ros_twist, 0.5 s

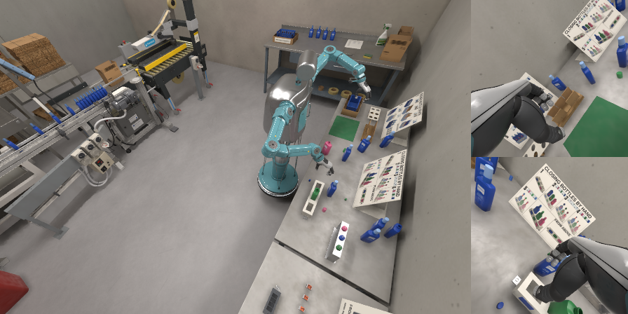R 398 -350 171, -1 -1 -100, 100 9 -1, 55, tips 15 12 124, 21 82 125, 5 82 125. L 454 382 308, 0 0 -100, -97 26 0, 48, tips 15 -15 124, 21 -78 125, 4 -78 125. Base. Camera 361 -1279 1308, -38 51 -77, 85 52 -7

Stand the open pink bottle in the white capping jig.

right_twist: {linear: {x: -0.022, y: 0.243, z: 0.000}, angular: {x: 0.00, y: 0.01, z: 0.38}}
right_gripper: {position: 0.055}
right_thumb: {thumb_x: 0.000, thumb_y: 0.000, thumb_z: 0.000}
right_index: {index_x: 0.000, index_y: 0.000, index_z: 0.000}
right_middle: {middle_x: 0.000, middle_y: 0.000, middle_z: 0.000}
left_twist: {linear: {x: 0.000, y: 0.000, z: 0.000}, angular: {x: 0.00, y: 0.00, z: 0.00}}
left_gripper: {position: 0.048}
left_thumb: {thumb_x: 0.000, thumb_y: 0.000, thumb_z: 0.000}
left_index: {index_x: 0.000, index_y: 0.000, index_z: 0.000}
left_middle: {middle_x: 0.000, middle_y: 0.000, middle_z: 0.000}
cmd_vel: {linear: {x: 0.000, y: 0.000}, angular: {z: 0.000}}
